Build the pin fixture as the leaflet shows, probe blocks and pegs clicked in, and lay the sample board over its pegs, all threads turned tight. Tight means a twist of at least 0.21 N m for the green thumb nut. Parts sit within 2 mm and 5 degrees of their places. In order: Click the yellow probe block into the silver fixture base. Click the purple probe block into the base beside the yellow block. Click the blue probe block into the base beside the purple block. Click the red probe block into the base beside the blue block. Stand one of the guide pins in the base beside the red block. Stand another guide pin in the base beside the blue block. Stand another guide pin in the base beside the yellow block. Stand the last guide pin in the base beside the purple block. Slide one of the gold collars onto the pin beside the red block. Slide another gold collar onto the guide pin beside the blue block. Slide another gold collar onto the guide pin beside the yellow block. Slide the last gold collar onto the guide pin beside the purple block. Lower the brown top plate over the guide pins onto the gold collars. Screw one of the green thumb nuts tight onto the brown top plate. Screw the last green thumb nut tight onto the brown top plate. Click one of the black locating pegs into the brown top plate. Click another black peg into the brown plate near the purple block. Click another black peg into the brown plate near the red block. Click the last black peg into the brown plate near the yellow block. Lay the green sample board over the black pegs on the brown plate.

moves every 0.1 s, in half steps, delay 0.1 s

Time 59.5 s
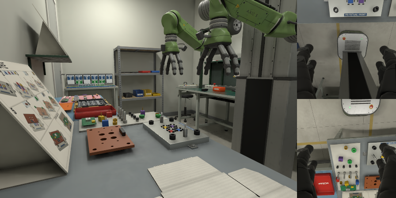C509 R528500462500600500536500407126t518426647i518574647m482574647r482426647e593464494 L563500404500600500464500593126t518574647i518426647m482426647r482574647e636463399

hold
R504500491 L502500500
R507500475
R512500455
R517502438
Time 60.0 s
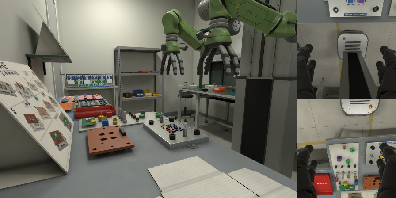C509 R530500458500600500536500407126t518426647i518574647m482574647r482426647e592465494 L563500404500600500464500593126t518574647i518426647m482426647r482574647e636463399

R519504430
R516504432
R515502442
R512500457
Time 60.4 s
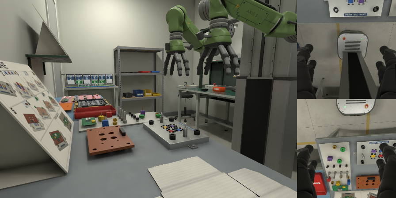C509 R532501445500600501536501407126t518426647i518574647m482574647r482426647e588466492 L563500404500600500464500593126t518574647i518426647m482426647r482574647e636463399

R509500475
hold
R502498498
hold
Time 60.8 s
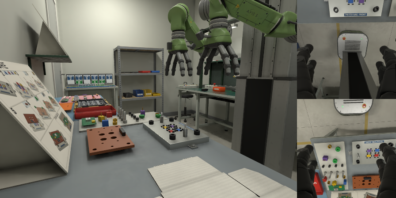C509 R534501440500600500536500407126t518426647i518574647m482574647r482426647e586466490 L563500404500600500464500593126t518574647i518426647m482426647r482574647e636463399

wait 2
B504499501
B515496503
B530491506
B542488509
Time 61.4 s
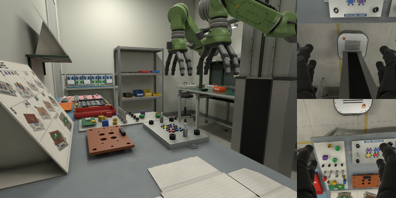C509 R533501440500600500536500407126t518426647i518574647m482574647r482426647e583466489 L562500403499600500464500593126t518574647i518426647m482426647r482574647e633463399

B548486510
B548486510
B542488509
B530492507
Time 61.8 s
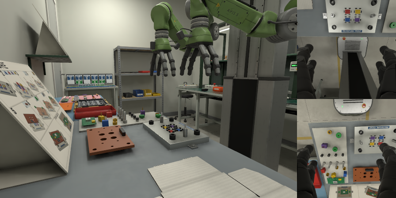C509 R512501436500600500539500408126t518426647i518574647m482574647r482426647e563466486 L542500400500600500461500592126t518574647i518426647m482426647r482574647e616463398

B515496504
hold
hold
hold
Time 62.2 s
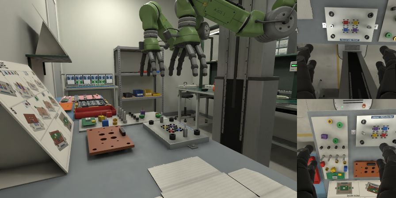C509 R504501433500600500540500408126t518426647i518574647m482574647r482426647e555466485 L535500398500600500460500592126t518574647i518426647m482426647r482574647e609463397

hold
hold
hold
hold
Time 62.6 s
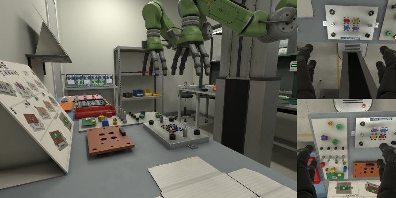C509 R505501433500600500540500408126t518426647i518574647m482574647r482426647e555466485 L536500398500600500460500592126t518574647i518426647m482426647r482574647e609463397

hold
hold
R506500501 L504502501
R500514500e500514500 L500514500e498514500
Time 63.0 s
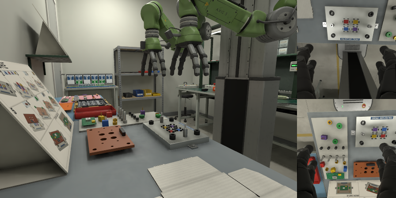C509 R505501433500600500540500408126t518426647i518574647m482574647r482426647e555466485 L536500398500600500460500592126t518574647i518426647m482426647r482574647e608463397

R498530500e500530500 L498528500e500530500
R498540502e500540500 L500538500e500538500
R500534500e500534500 L500534500e500534500
R502518500e500520500 L502518502e500520500
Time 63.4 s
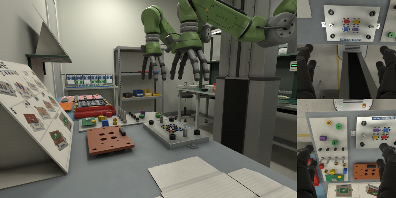C509 R505506433500600500540500408126t518426647i518574647m482574647r482426647e555472485 L536505398500600500460500592126t518574647i518426647m482426647r482574647e608468397

hold
hold
L502500500
hold
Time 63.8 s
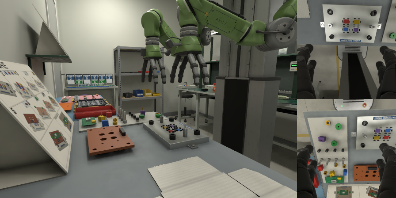C509 R505509433500600500540500408126t518426647i518574647m482574647r482426647e555474485 L536508398500600500460500592126t518574647i518426647m482426647r482574647e608470397

hold
L492502488500496500500
L482506471500490500500e478510505
L470510450500484500500e462520506
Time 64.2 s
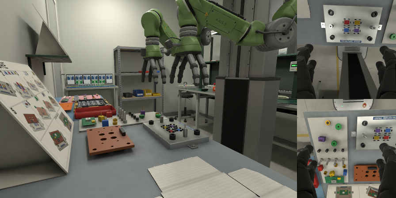C509 R505509433500600500540500408126t518426647i518574647m482574647r482426647e555474485 L535508396500600500458500591126t518574647i518426647m482426647r482574647e608470397

L459514435500480500500
L452514424500476500500
L449514417498474502500
L457514410498472502500
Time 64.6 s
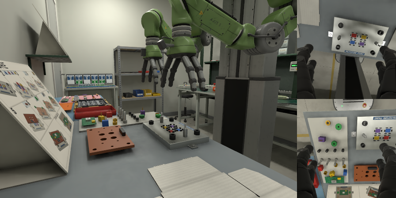C509 R505509433500600500540500408126t518426647i518574647m482574647r482426647e555474485 L526511383501600501445500584126t518574647i518426647m482426647r482574647e598474397

L468514405498472502500
L488510407498470502500
L506506411498466502500
L526502414498464502500
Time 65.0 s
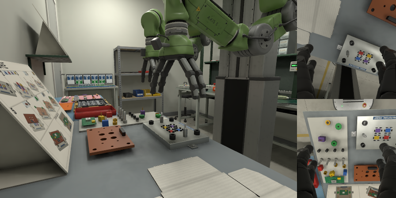C509 R505509433500600500540500408126t518426647i518574647m482574647r482426647e555474485 L521514361501600501427500568126t518574647i518426647m482426647r482574647e587476392

L540502413498464502500
L548500412498466502500
L551498411498466500500
L551498411498466500500
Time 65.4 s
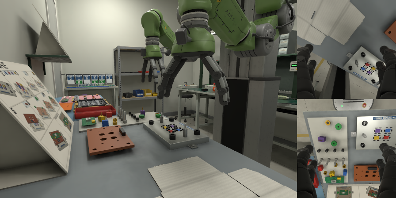C509 R505509433500600500540500408126t518426647i518574647m482574647r482426647e555474485 L528514345500600501414499550126t518574647i518426647m482426647r482574647e587476390

L549498411498466500500
L548500416498468500500e494490472
L544500424498472500500
L536498440498478500500
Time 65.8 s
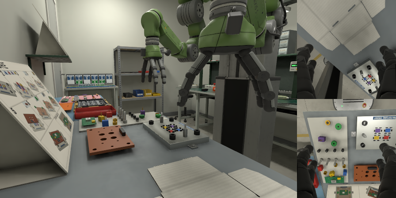C509 R505509433500600500540500408126t518426647i518574647m482574647r482426647e555474485 L538514327500600501404499529126t518574647i518426647m482426647r482574647e585475384

L528498457498482500500
L515498477
L506498491498496500500
L502498500
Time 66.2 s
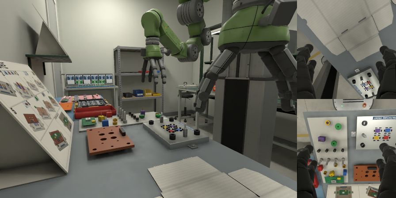C509 R505509433500600500540500408126t518426647i518574647m482574647r482426647e555474485 L543514319500600501402499518126t518574647i518426647m482426647r482574647e585474379

hold
Rt500501500i500499500m500499500r500501500
R490494498t500507500i500494500m500494500r500506500
R473488492t500512500i500488500m500488500r500512500
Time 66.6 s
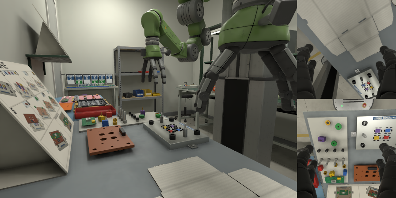C509 R505509433500600500540500408126t518427647i518573647m482573647r482427647e555474485 L543514319500600500402500518126t518574647i518426647m482426647r482574647e585474379

R460494485500482500500t500511500i500489500m500489500r500511500
R458508478500458500500t500509499i500490499m500490499r500510499
R445528471500440502500t500506500i500489500m500489500r500511500
R430542466498428502500t500505500i500489500m500489500r500511500
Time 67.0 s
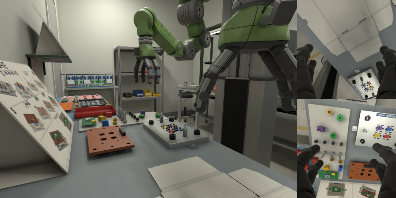C509 R497509429501600501556500417101t518441647i518558647m482558647r482442647e550472480 L543514319500600500402500518126t518574647i518426647m482426647r482574647e585474379

R419550461498424502500t500505500i500488500m500488500r500512500
R415554460498424502500t500507500i500489500m500489500r500511500
R413556460498424502500t500508500i500489500m500489500r500511500e438502455
R412556462497424503500t500508500i500488500m500488500r500512500
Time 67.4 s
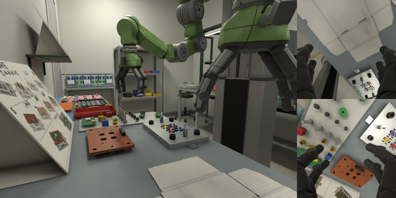C509 R480520421501600501590499457080t518449647i518544647m482544647r482456647e538475470 L543514319500600500402500518126t518574647i518426647m482426647r482574647e585474379

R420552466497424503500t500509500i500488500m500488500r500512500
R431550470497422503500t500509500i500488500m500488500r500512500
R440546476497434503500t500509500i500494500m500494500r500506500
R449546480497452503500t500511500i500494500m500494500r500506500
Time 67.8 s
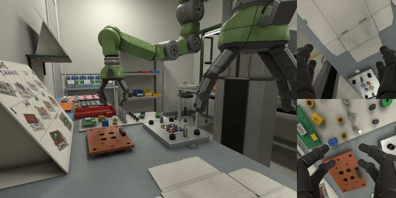C509 R464531414501600501599498510055t518460647i518531647m482531647r482469647e525473462 L543514319500600500402500518126t518574647i518426647m482426647r482574647e585474380

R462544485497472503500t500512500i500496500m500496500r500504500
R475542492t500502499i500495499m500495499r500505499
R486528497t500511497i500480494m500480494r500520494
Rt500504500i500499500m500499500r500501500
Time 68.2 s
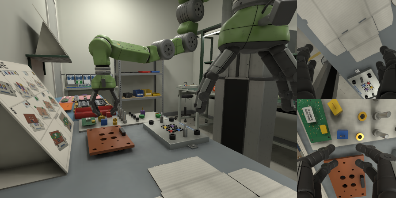C509 R456540411501600501596499527039t518470646i518525646m482525646r482475646e518473457 L543514319500600500402500518126t518574647i518426647m482426647r482574647e585474380

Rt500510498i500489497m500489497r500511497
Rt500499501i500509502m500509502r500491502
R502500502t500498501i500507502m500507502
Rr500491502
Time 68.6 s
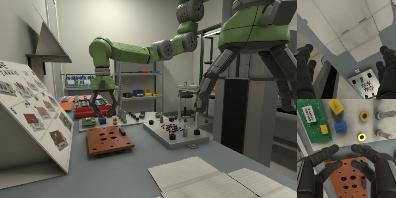C509 R456540411500600500596500527026t518477645i518519645m482519645r482481645e517474457 L543514319500600500402500518126t518574647i518426647m482426647r482574647e585474380

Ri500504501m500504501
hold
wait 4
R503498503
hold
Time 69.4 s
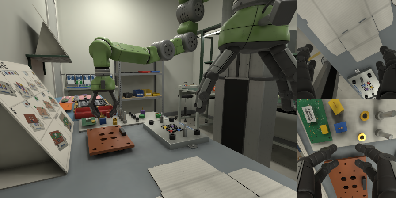C509 R456541411500600500596500527035t518475646i518525647m482525647r482475646e517474457 L543514319500600500402500518126t518574647i518426647m482426647r482574647e585474380

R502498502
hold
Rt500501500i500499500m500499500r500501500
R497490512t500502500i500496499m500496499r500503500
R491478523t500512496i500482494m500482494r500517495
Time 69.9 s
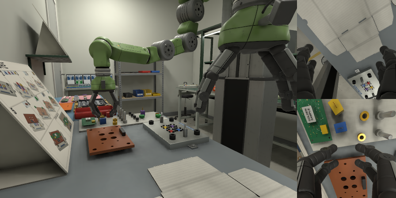C509 R456540411500600500596500527034t518475646i518525647m482525647r482475646e518474457 L543514319500600500402500518126t518574647i518426647m482426647r482574647e585474380

R486478524498520500500t500502500i500498500m500498500r500502500
R486486515496550499500
R485494511494570499500
R483494513494578501500
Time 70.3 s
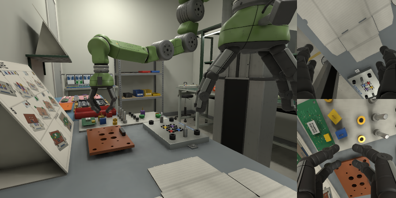C509 R453537415500600498600500505026t518478646i518520646m482520646r482479646e517474459 L543514319500600500402500518126t518574647i518426647m482426647r482574647e585474380

R484496517494580501500
R485496519493582503500
R485496521495584503500
R485496523495584505500
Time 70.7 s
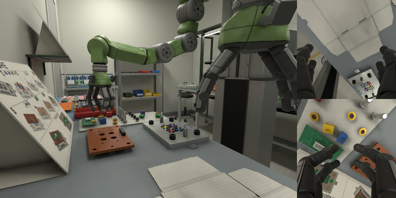C509 R449536418497600494586500449028t518478646i518522646m482522647r482478646e517477462 L543514319500600500402500518126t518574647i518426647m482426647r482574647e585474380

R486498528495584505500
R487500530497582505500
R487498530497582505500
R490498528499582506500
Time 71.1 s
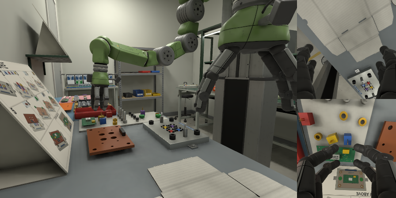C509 R445536424490599496536500407028t518478646i518522646m482522647r482478646e519481465 L543514319500600500402500518126t518574647i518426647m482426647r482574647e585474380

R492498527499584506500
R494500525501584506500
R499502524501582506500
R500500520503580507500
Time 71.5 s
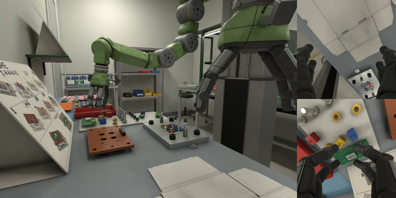C509 R444536428485599502484500401028t518478646i518522647m482522647r482478646e519482466 L543514319500600500402500518126t518574647i518426647m482426647r482574647e585474380

R502500519503576507500e497496493
R500498516503568507500e494492492
R498508520502546502500
R493520523502520500500
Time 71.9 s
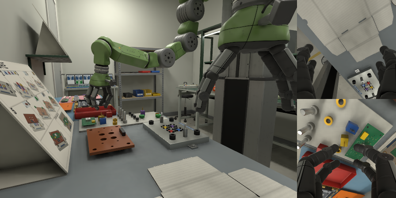C509 R443536432484598512438500422028t518478646i518522647m482522647r482478646e519482465 L543514319500600500402500518126t518574647i518426647m482426647r482574647e585474380

R492518519
R496508509
hold
hold
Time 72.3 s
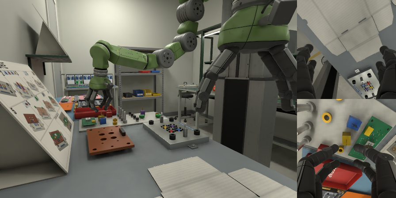C509 R442540435485598513435501424028t518478646i518522647m482522647r482478646e518483465 L543514319500600500402500518126t518574647i518426647m482426647r482574647e585474380

R502498502
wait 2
R502502502500506500500
R502508502500510500500
R502520502500508500500
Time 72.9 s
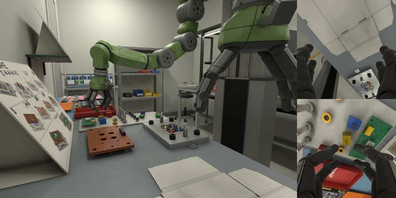C509 R442540435486598514433501426028t518478646i518522647m482522647r482478646e518483465 L543514319500600500402500518126t518574647i518426647m482426647r482574647e585474380

R502530502
R502536502
R500532500
R502520502
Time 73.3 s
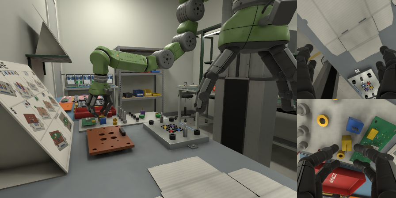C509 R442546435486598514431501428028t518478646i518522647m482522647r482478646e518484465 L543514319500600500402500518126t518574647i518426647m482426647r482574647e585474380

R502508502498500502500
hold
hold
hold
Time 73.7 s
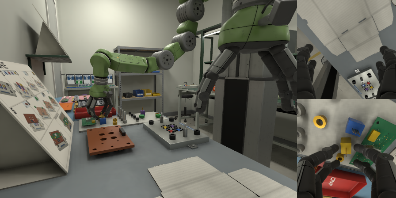C509 R442548435486598513431500428028t518478646i518522647m482522647r482478646e518485465 L543514319500600500402500518126t518574647i518426647m482426647r482574647e585474380

R502498500t500505500i500495500m500495500r500505500
Rt500510500i500490500m500490500r500510500
Rt500506498i500490497m500490497r500509497
Rt500501500i500499500m500499500r500501500
Rt500499500m500498501r500502501
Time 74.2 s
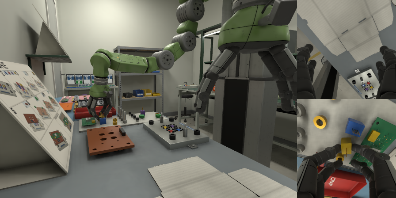C509 R442548435486598513431500428017t518484647i518517647m482514646r482485646e518485465 L543514319500600500402500518126t518574647i518426647m482426647r482574647e585474380

Rt500511497i500486495m500488496r500511497
Rt500521490i500470485m500472485r500527486
Rt500528485i500460476m500465477r500535477
R502488502m500473481r500528481
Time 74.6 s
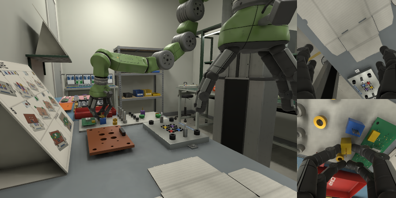C509 R442548435486598513431500428014t518485646i518515646m482505643r482494643e518485465 L543514319500600500402500518126t518574647i518426647m482426647r482574647e585474380

R502470502t500527485i500461476m500473482r500528482
R511450498
R525432491
R536434484500488500500
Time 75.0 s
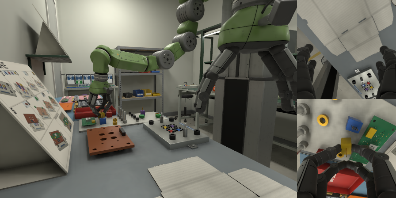C509 R443541435485598513431499428013t518485646i518515646m482504642r482495642e520484465 L543514319500600500402500518126t518574647i518426647m482426647r482574647e585474380

R542452479502464498500
R545476475502440498500
R543488473500426498500
R548496470500422500500
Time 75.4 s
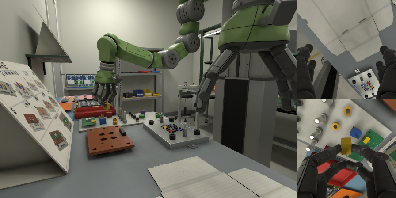C509 R450533431483598510449500414013t518486646i518515646m482504642r482495642e525484466 L543514319500600500402500518126t518574647i518426647m482426647r482574647e585474380

R557500464500422500500
R568504462500420500500
R572504461500420498500
R574504461500420498500
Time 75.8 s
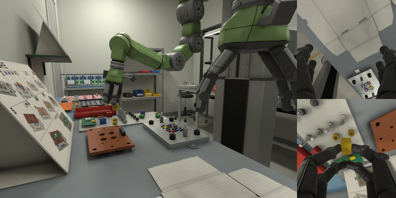C509 R461533423480598499503500400013t518486646i518515646m482504642r482495642e534487470 L543514319500600500402500518126t518574647i518426647m482426647r482574647e585474380

R577502460500420500500
R579504460498420500500
R578504462498420498500
R578504464500422498500
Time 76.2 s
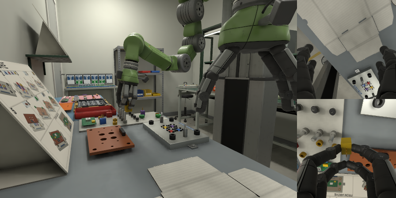C509 R477533414483598489557501418013t518486646i518515646m482504642r482495642e542489473 L543514319500600500402500518126t518574647i518426647m482426647r482574647e585474379

R580504465500422500500
R579502467498420500500
R581504467498420498500
R576504472500420498500
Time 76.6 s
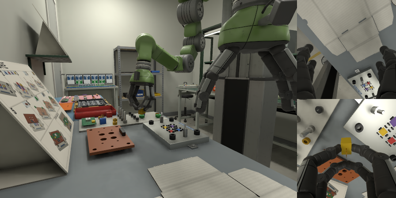C509 R494534406492598482592501462013t518486646i518515646m482504642r482495642e547489475 L543514319500600500402500518126t518574647i518426647m482426647r482574647e585474379

R568504478500420500500
R557504482500422500500
R548504486498426498500
R546512488498442498500
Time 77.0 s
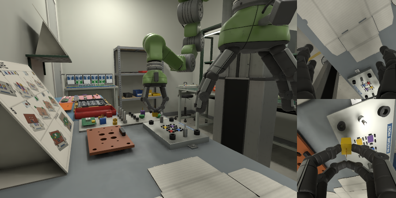C509 R508535401503598481598501518013t518486646i518515646m482504642r482495642e549488475 L543514319500600500402500518126t518574647i518426647m482426647r482574647e585474379

R549522484498470500500
R542528485500492500500
R524530493
R506522499
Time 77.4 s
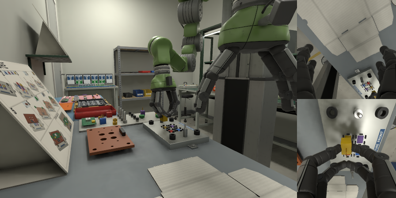C509 R518540397508598482590500543013t518486646i518515646m482504642r482495642e550489475 L543514319500600500402500518126t518574647i518426647m482426647r482574647e585474379

R502512502
hold
hold
hold
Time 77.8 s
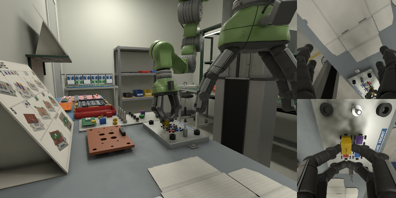C509 R518543397508598482591500543013t518486646i518515646m482504642r482495642e551489475 L543514319500600500402500518126t518574647i518426647m482426647r482574647e585474379

hold
R500500502500504500500
R498502502500506500500
R498506502500506500500
R500510502
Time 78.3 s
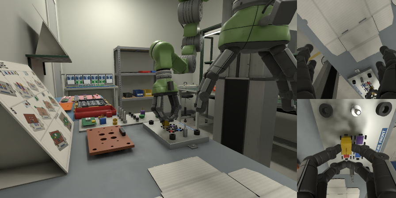C509 R518543397508598482592500540013t518486646i518515646m482504642r482495642e551489475 L543514319500600500402500518126t518574647i518426647m482426647r482574647e585474379

R502508502
Re503486505
R502500502
hold
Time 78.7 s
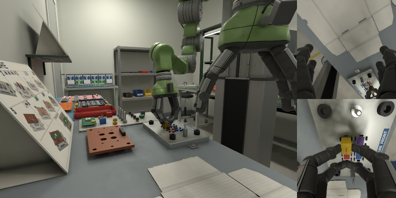C509 R518545397508598482592500539013t518486646i518515646m482504642r482495642e551489475 L543514319500600500402500518126t518574647i518426647m482426647r482574647e585474379

hold
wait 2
R500502500
R500506500
R502512500
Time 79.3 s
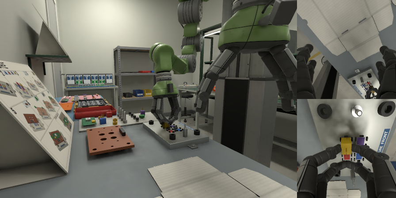C509 R518545397508598482592500539013t518486645i518515646m482504642r482495642e551489475 L543514319500600500402500518126t518574647i518426647m482426647r482574647e585474379

R502518500
R502522500
R502522502
hold
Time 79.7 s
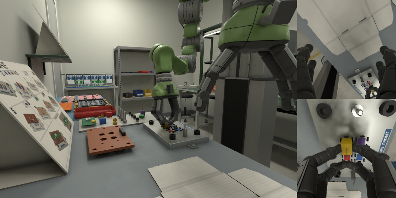C509 R518546397507598482592500539013t518486645i518515645m482504642r482495642e550489475 L543514319500600500402500518126t518574647i518426647m482426647r482574647e585474379

R502510502
R502502502
R502496502
R502490502
